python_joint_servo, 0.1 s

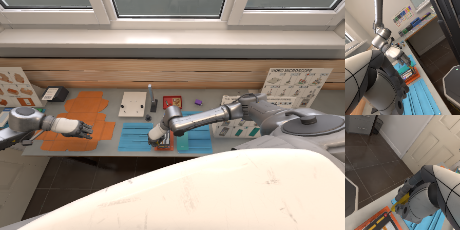R joints 34 39 -80 118 51 -46 -18, 364 -10 112, -2 2 -100, -16 99 2, 4, tips 17 42 133, 26 62 135, 7 62 134, -11 36 73. L joints 42 73 -79 87 -35 64 60, 452 302 240, -9 -29 -95, 30 91 -30, 0, tips 23 -48 87, 19 -50 134, 6 -47 80, -11 -44 71. Torso joints 919. Base. Head -18 60. Camera 118 -19 838, 47 -16 -87, -31 -95 0
right.servo_j([0.590, 0.681, -1.392, 2.052, 0.895, -0.803, -0.323])
right.gripper.move(0.004)
right.move_thumb(0.017, 0.042, 0.133)
right.move_index(0.026, 0.062, 0.135)
right.move_middle(0.007, 0.062, 0.134)
right.move_ring(-0.011, 0.036, 0.073)
left.servo_j([0.727, 1.269, -1.372, 1.511, -0.609, 1.108, 1.041])
left.gripper.move(0.000)
left.move_thumb(0.023, -0.048, 0.087)
left.move_index(0.019, -0.050, 0.134)
left.move_middle(0.006, -0.047, 0.080)
left.move_ring(-0.011, -0.044, 0.071)
torso.move(0.919)
base.move(0.000, 0.000, 0.000)
head.move(-0.315, 1.046)

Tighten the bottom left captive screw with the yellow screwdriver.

right.servo_j([0.590, 0.684, -1.391, 2.055, 0.892, -0.805, -0.322])
right.gripper.move(0.000)
right.move_thumb(0.021, 0.061, 0.125)
right.move_index(0.024, 0.052, 0.131)
right.move_middle(0.006, 0.053, 0.130)
left.servo_j([0.727, 1.270, -1.372, 1.513, -0.609, 1.107, 1.042])
left.move_index(0.018, -0.051, 0.134)
head.move(-0.313, 1.046)
